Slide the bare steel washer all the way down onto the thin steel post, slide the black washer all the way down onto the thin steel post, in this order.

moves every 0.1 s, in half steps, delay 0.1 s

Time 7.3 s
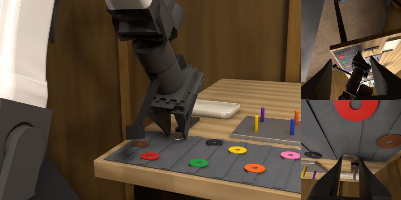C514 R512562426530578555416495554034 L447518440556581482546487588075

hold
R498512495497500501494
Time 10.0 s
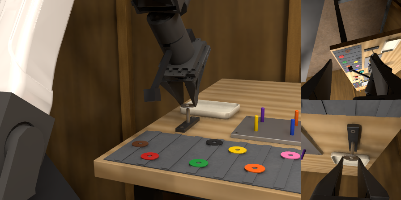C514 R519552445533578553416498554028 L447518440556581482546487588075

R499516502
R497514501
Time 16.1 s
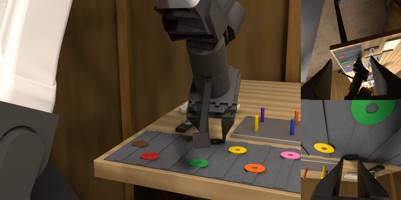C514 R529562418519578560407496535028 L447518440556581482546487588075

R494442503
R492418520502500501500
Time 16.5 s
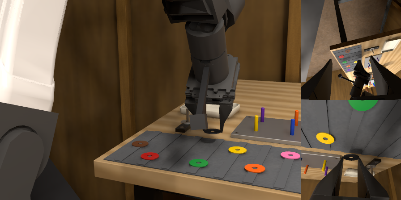C514 R527554418517580558407494535028 L447518440556581482546487588075

R474454579
R473478585
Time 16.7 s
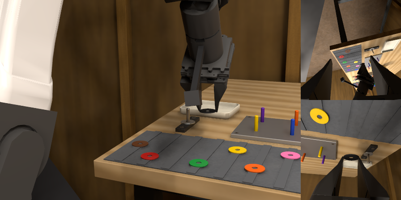C514 R525547425517579559407494535028 L447518440556581482546487588075

R472498580499502502500
R473510569
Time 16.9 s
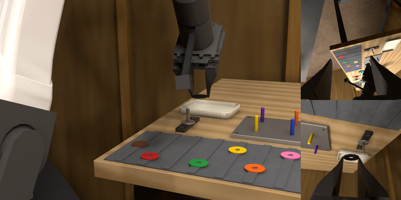C514 R523543433518578560407494535028 L447518440556581482546487588075

R480518551
R489526537
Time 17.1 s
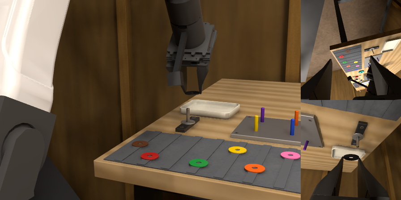C514 R520544440518578560407494536028 L447518440556581482546487588075

R495528522
R498524512
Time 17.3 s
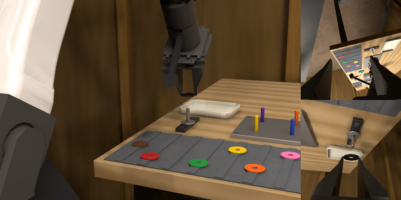C514 R519546444517579559407494536028 L447518440556581482546487588075

R501514507
hold
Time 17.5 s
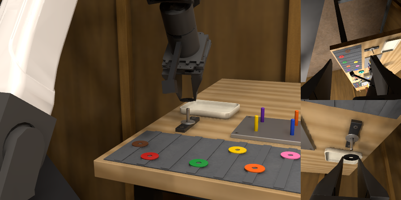C514 R519549445517579559407494536028 L447518440556581482546487588075

hold
R498506504500500500500
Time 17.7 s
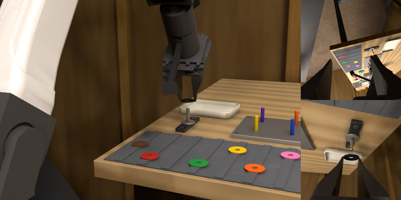C514 R519549446517579559407494536028 L447518440556581482546487588075

hold
R502512501
R502518501
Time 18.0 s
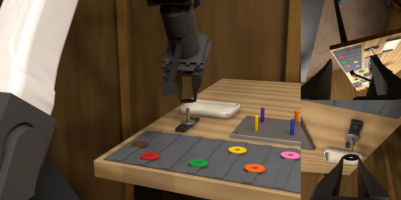C514 R519549446517579559407493536028 L447518440556581482546487588075

R498522504
R497520501
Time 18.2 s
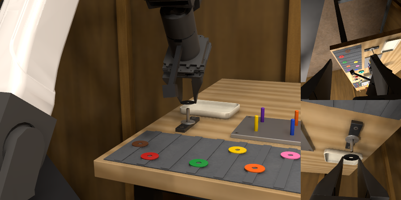C514 R519551446517578559407494536028 L447518440556581482546487588075

R497518501
R501518498
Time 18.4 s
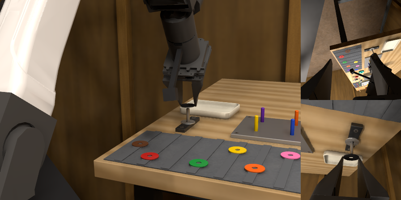C514 R519552446517579559407494536028 L447518440556581482546487588075

R500518500
R497516501
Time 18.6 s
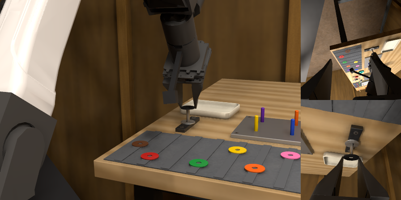C514 R519553446517579559407494536028 L447518440556581482546487588075

R501518498
R496520498
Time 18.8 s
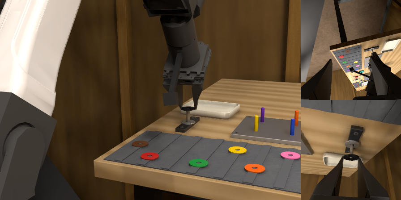C514 R520554446518578560407494536028 L447518440556581482546487588075

hold
R496510498
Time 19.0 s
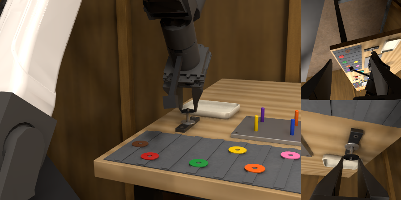C514 R519555446518578560407494536028 L447518440556581482546487588075

hold
hold
R499516497
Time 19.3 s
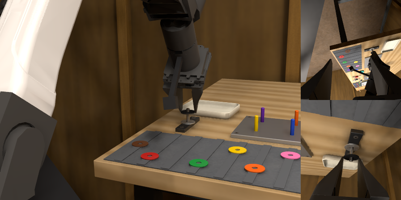C514 R519555446518578560407494536028 L447518440556581482546487588075

R498524499
R498528499
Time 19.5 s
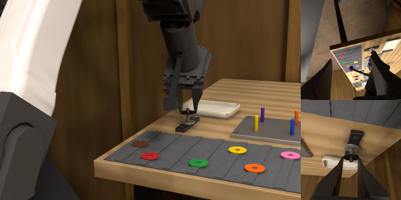C514 R519556446517578560407494536028 L447518440556581482546487588075

R501528498
R501524498
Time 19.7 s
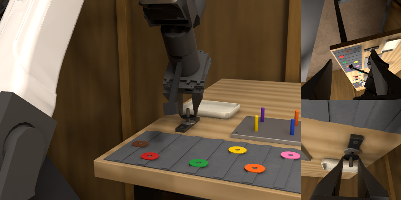C514 R519558446517578560407494536028 L447518440556581482546487588075

R496518500
R498512499
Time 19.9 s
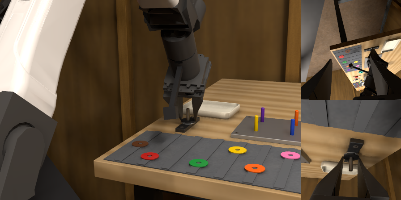C514 R519560446517578560407494536028 L447518440556581482546487588075

R500512496
hold
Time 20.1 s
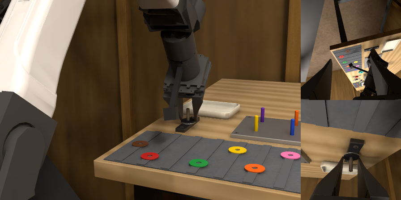C514 R520560446518578560407494536028 L447518440556581482546487588075

hold
R497512496497500501514
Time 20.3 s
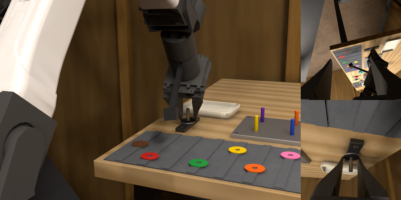C514 R520560446518578560407494536028 L447518440556581482546487588075

hold
hold
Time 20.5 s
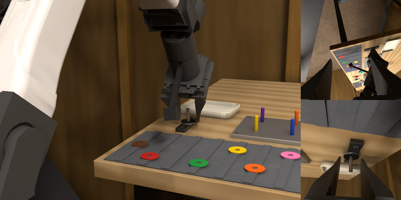C514 R519560446518578560407494536042 L447518440556581482546487588075

hold
R497500496
R498480495
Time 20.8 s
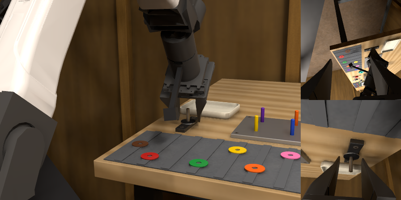C514 R519560446518578560407494536042 L447518440556581482546487588075

R502448492
R498410495
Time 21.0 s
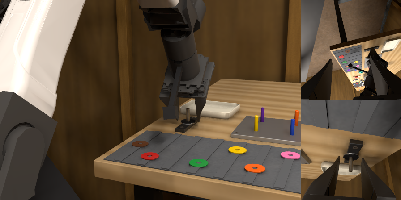C514 R519559445517579558407493536042 L447518440556581482546487588075

R498388490504500497533
R495382479
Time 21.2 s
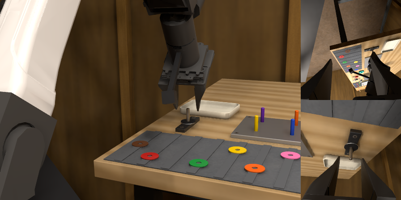C514 R519550444517580558407493536043 L447518440556581482546487588075

R493400471
R493424471
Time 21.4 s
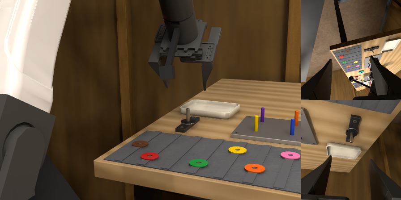C514 R518539442517579559407494536075 L447518440556581482546487588075

R495454479
R497476489
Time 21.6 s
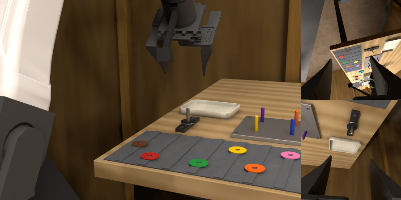C514 R518533439518579559407494536075 L447518440556581482546487588075

hold
hold
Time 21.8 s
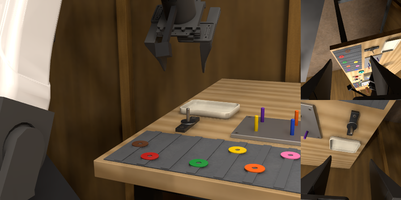C514 R517532439517579559407494536075 L447518440556581482546487588075

R503488499
hold
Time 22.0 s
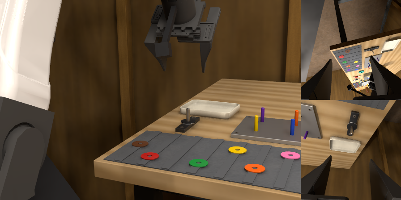C514 R517532439517579559407494536075 L447518440556581482546487588075

hold
hold
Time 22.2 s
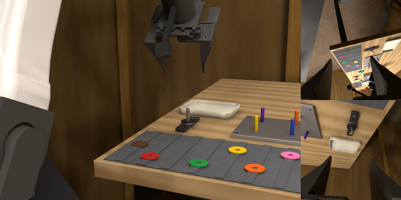C514 R517532439517579559407494536075 L447518440556581482546487588075

hold
hold
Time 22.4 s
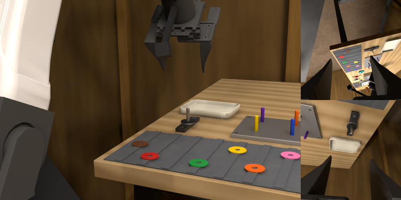C514 R517532439517579559407494536075 L447518440556581482546487588075

done
